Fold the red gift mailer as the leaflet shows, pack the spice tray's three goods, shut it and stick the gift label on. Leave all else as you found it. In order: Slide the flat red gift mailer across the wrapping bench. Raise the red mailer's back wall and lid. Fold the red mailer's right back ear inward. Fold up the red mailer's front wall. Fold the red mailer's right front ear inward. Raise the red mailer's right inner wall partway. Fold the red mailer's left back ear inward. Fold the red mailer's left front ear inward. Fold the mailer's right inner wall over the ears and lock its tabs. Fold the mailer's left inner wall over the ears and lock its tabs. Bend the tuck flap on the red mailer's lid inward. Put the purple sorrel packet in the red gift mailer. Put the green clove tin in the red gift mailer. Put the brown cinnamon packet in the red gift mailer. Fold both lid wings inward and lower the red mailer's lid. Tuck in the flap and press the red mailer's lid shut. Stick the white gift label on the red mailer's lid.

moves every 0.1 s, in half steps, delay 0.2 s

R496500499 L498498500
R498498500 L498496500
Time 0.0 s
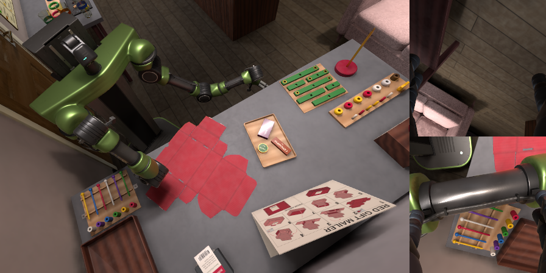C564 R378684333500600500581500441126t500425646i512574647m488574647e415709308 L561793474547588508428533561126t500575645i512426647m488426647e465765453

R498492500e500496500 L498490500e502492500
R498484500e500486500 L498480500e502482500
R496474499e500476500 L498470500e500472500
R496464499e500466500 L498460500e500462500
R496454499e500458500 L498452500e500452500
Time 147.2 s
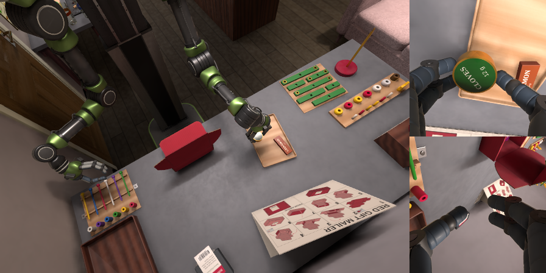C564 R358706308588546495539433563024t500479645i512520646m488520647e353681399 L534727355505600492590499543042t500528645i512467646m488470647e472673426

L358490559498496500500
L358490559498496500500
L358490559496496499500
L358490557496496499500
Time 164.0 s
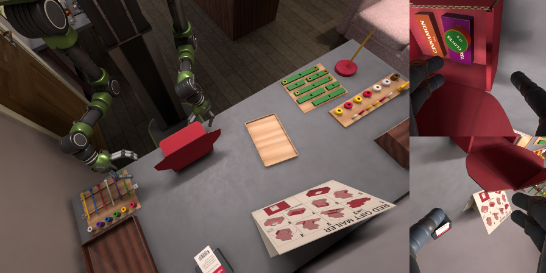C564 R396697313584554498541439568079t500451646i512547647m488547647e356681408 L469723371486589456590530532079t500549646i512453647m488453647e452680472

R558484507499498504500 L573400459461514520500
R557484509497498503500 L564392442463514520500
R554484508497498503500 L556394441463514518500
R550486507497498503500 L549402445467514517500
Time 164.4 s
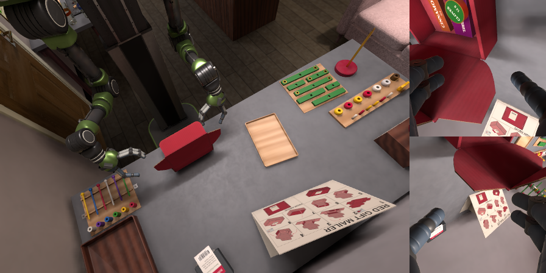C564 R405694314583556499542440569079t500451646i512547647m488547647e356681407 L482711369473576441587545517079t500549646i512452647m488452647e445679476

R541488507 L539416453472512514500
R533490507500498502500 L531432464477508511500
R521492505 L520456476484506507500
hold
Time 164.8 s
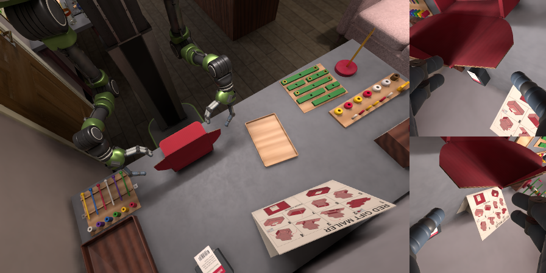C564 R413693314582558499542442570079t500451646i512547647m488547647e356681406 L489696360462562432584555503080t500549646i512452647m488452647e448681465

L503488497
hold
hold
hold
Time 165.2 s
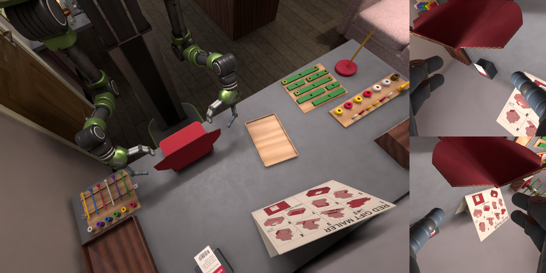C564 R415692315581558500542442570079t500451646i512547647m488547647e356681405 L491692357459558429582557498080t500549646i512452647m488452647e451681461

R521504515 L476504489
R545508528 L450510477
R563512541500500502500 L428514466500498502500
R566512543498500502500 L423514467498498500500
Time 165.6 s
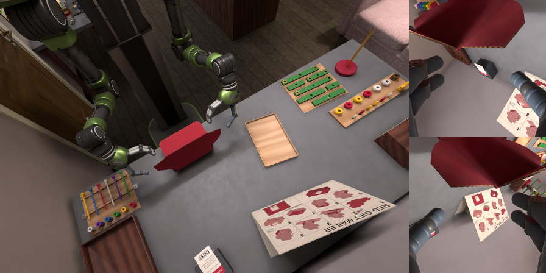C564 R416692315581558500542442570079t500451646i512547647m488547647e356681405 L490692357459558429582557498080t500549646i512452647m488452647e451681461

R549518537489500495500 L439518478489498494500
R526522528478500489500 L461522493482498488500
R505526522470502485500 L478526505473498482500
R494526517465502482500 L489526514469496481500
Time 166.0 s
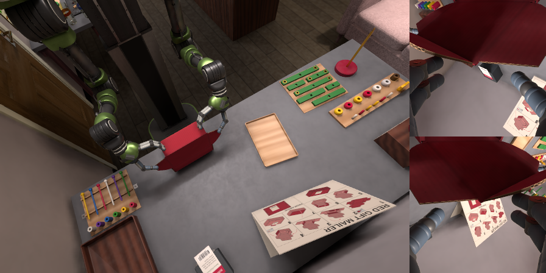C564 R425695321582558498542444571079t500451646i512547647m488547647e355681409 L480695352461557428583556498080t500549646i512452647m488452647e450681464

R490528516463502482500 L490528516468496479500
R491528514467502484500 L492528517473498482500
R493526513487502493500 L493526515491500494500
R495524511511500505500 L494524511510502508500
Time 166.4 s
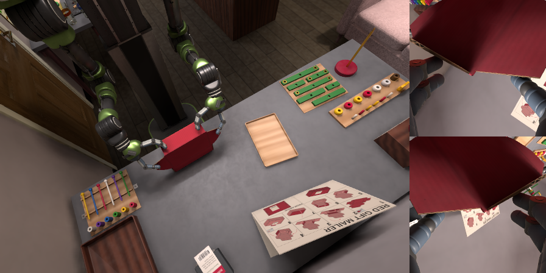C564 R425698323586549488537453580080t500451646i512548646m488547647e350679420 L478698353467549419588546492080t500549646i512451647m488452647e445679475

R496522507532498513500 L494520507528502521500i500501500
R499520506543496520500 L495520505537504527500
R498520508547496521500 L495520505541504529500
R498518508547496521500 L494518507543504530500i500502500
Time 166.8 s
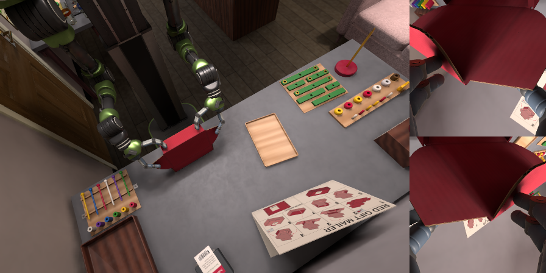C564 R424702325586551491538450578080t500451646i512549646m488547647e348679423 L477702355465551421587550493080t500549646i512451647m488452647e444679477

R496518509547496521500 L494518509543504530500
R498518510547496521500i500498501 L492518508542504532500i500503500
R498516510548494513500 L492516507535508536500
R502514511552492505500i500497501 L490514506530510541500
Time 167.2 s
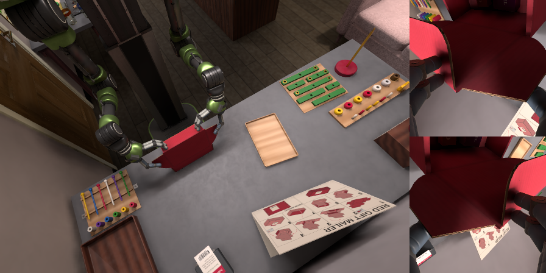C564 R424705326580560506542437565081t500451646i512549646m488548647e353680413 L476705356454560434577563504081t500549646i512450646m488452647e448680467

R503514513554490498500m500498500 L489514504525510546500i500503500
R505514513553490491500t500501500i500499500m500498500 L485512503520510549500m500503500
R509514514549490484500t500505500i500497500m500495500 L484512500512510550500i500503500
R511512515544492477500t500506500i500496500m500494501 L482512498503508550500m500505501
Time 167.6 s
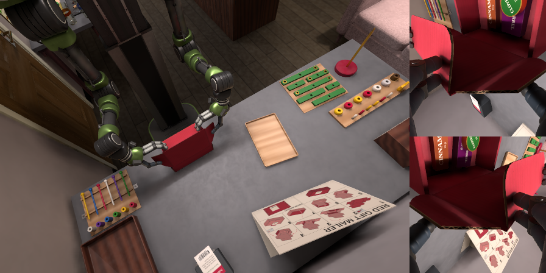C564 R423707328578558525541423548082t500451645i512549647m488551646e357681402 L474707357439558446563577511082t500549646i512452646m488449646e453681458

R513512515539492470500t500506500 L482512496495508550500t500499500
R513510513536494469500 L482510496492506547500m500505501
R512508511526496475500t500503500i500498500 L487508495492504535500
Rt500501500i500499500m500496500 Lt500499500i500501501m500505501
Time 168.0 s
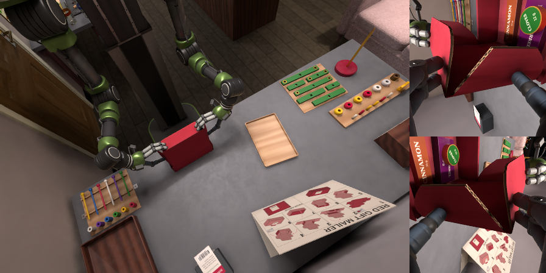C564 R425708330582540541530409530078t500454645i512547647m488550646e359680395 L472708357423541450541590510081t500550645i512453646m488450646e457681452

Rt500499500i500500499m500497500
Ri500501500m500498500 Li500500501m500505500
Rt500498500
Rm500499500 Lm500505500
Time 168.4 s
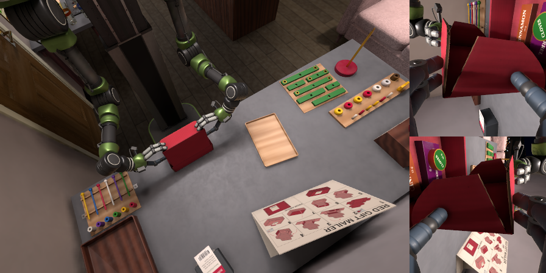C564 R426708331584530545521405523077t500454645i512548646m488550646e359680393 L471708356419530450531595507080t500549645i512453647m488451647e458680451

R503502503 L494502499500500502500i500501500m500505500
hold
R505498505t500498501i500499500 L494500501t500507500i500494499m500499500
R508492508t500496501i500502500m500501501 L492494500t500508500i500493499m500497500
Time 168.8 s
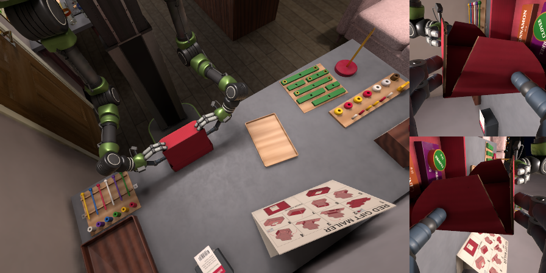C564 R426708331584530545521405522079t500453645i512549647m488550646e359680393 L471708356418530450531595507080t500549645i512452647m488451647e459680451

R510488508504502499500t500494500i500503500m500502500 L492490500502498502500t500508500i500493499m500496500
R511490505514508501500t500492500i500505500m500505500 L497490497508494510500t500505500i500496500m500496500
R509494498521516505500t500493500m500504500 L503494495517490518500t500504500i500499500m500496500
R508500493529520506500t500495500i500503500 L508498492521486525500
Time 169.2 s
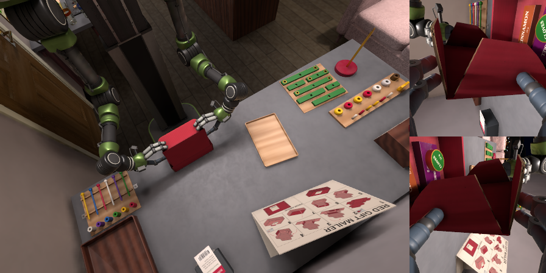C564 R426707331584529545522405521086t500449645i512552646m488552647e360680393 L470707356418530450530595508092t500557645i512446646m488449647e458680451

R504502491531524507500t500497500i500501500 L508502492525486528500t500500501
R505504489534524505500 L510502492525486528500
R503504488534524505500t500498500 L510504492525486528500t500498501
R503504488536524506500 L510506492525484528500t500498500
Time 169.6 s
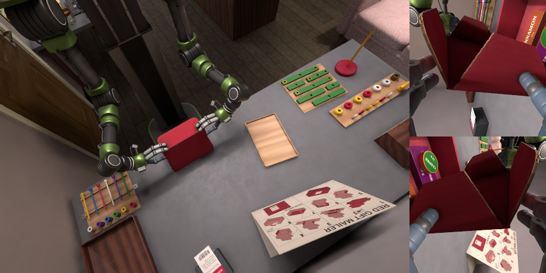C564 R427707330588527540527404505095t500443645i512555647m488555647e360680392 L472707355418526448518596520097t500559645i512445646m488446647e460680449

R504504493528522510500 L506506491522486519500t500498500
R506504501510516519500 L495504493520488500500t500497500
R512504511490508526500t500500501 L485502495517492479500
R515504518479502532500 L476502497516494463500
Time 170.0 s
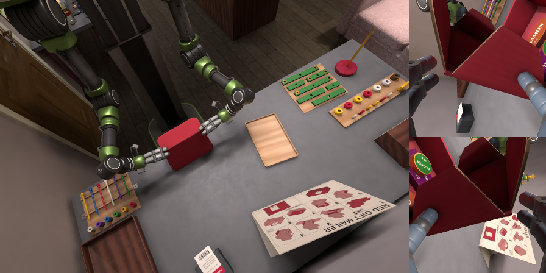C564 R428707328591524534531406486096t500442645i512555647m488555647e360680390 L473708354419522445504594533095t500557646i512445646m488446647e463679446

R516504520472500535500t500501500 L472504498516494456500
R516504522470500534500t500501500 L470506497514494454500
R516506522468498534500t500499500i500499500 L472506496515494452500
R516508520467498536500t500504501i500495501m500496501 L472508496515496452500
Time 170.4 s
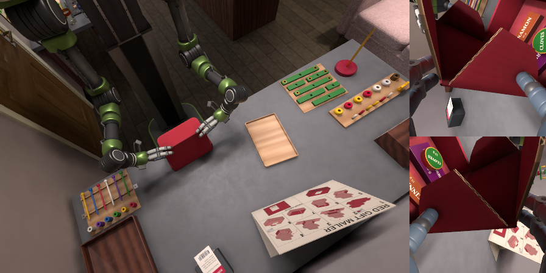C564 R429709330586543529546411494096t500443646i512556646m488555647e360680393 L471709353427541446519589542093t500556646i512445646m488446647e461680447

R514510521468496532500t500506501i500493501m500495501 L474508498510498455500
R509512525469490520500 L476510505498506461500
R500514527469484510500 L477512513489512467500i500501501
R495514532469478501500 L477514520482518471500
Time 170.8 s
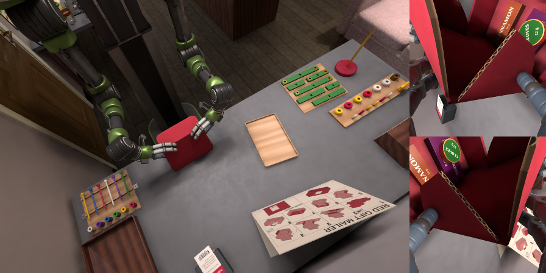C564 R431710333576561522561421508093t500443646i512555647m488552647e361680396 L467710353440561449538578549094t500556645i512445646m488446647e458680449

R493514533470476497500t500505500i500494500m500498499 L477516521479520473500
R491516533470474495500 L478516524477522474500t500498500
R491518531468476495500 L478518524477520476500t500497500
R492522529467482491500t500503500i500497501m500501500 L481520522472514477500
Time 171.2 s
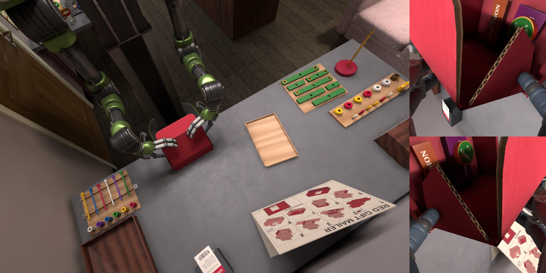C564 R430713337573566520561425525090t500444646i512553646m488549647e358681402 L464713356445567449554574540096t500558645i512445647m488445647e454681455

R490524528464490486500t500502500i500498501m500502500 L483522523470508479500t500495501
R488524526465496482500i500499501 L483522523466504478500
R488524526464498480500t500501500m500502500 L485522523464500480500t500494501i500500499
R488524526464500480500i500499500 L485522523464500480500
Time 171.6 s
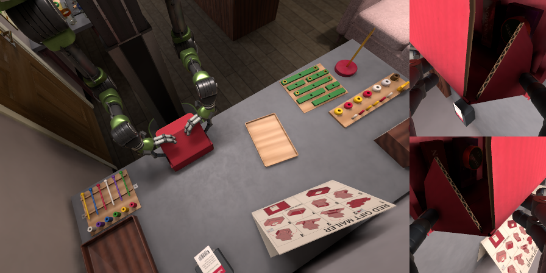C564 R429716340574566516555428542090t500444645i512552647m488550647e353681410 L462716359449566445565572526096t500558645i512445647m488445647e451681464

R489522524464498488500i500499500m500502500 L487520522470500477500t500498501i500496499m500496500
R486516517466498505500t500500501i500501500m500504500 L493512521486502470500i500496500
R482516515469498522500t500497500i500506500m500507500 L497514522502502464500t500502501i500492500m500493500
R475532519472498533500t500494500i500508500m500510500 L495530530513502460500t500503501
